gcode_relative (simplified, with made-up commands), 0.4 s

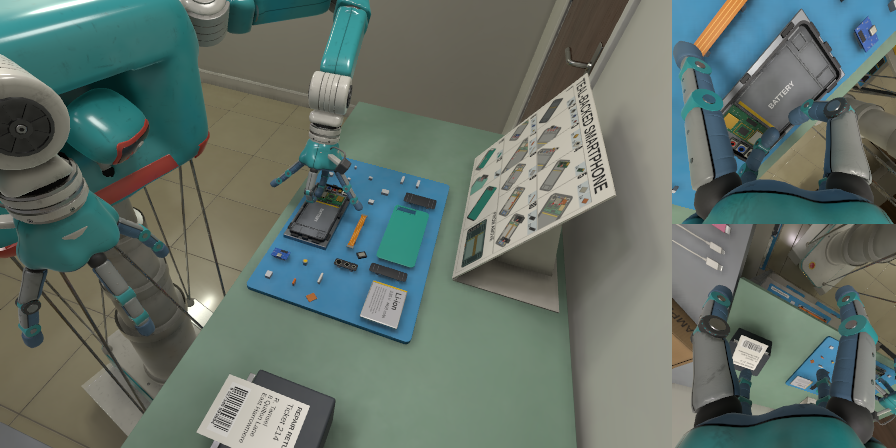R 356 -149 223, 0 0 -100, 0 100 0, 126, tips 0 -73 123, 72 0 123, 0 72 123, -72 0 123. L 320 274 46, 9 -28 -95, 28 -91 30, 19, tips 0 16 111, 93 0 112, 0 -17 113, -94 0 111. Camera 692 -221 592, -38 60 -70, 81 59 6

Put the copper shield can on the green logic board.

T2 G91 G1 X33.8 Y-44.2 Z23.5 A4.3 B1.0 C12.9 S16.0
T2 M100 (thumb) 0.0 2.0 2.0
T2 M100 (middle) 0.0 -2.3 2.3
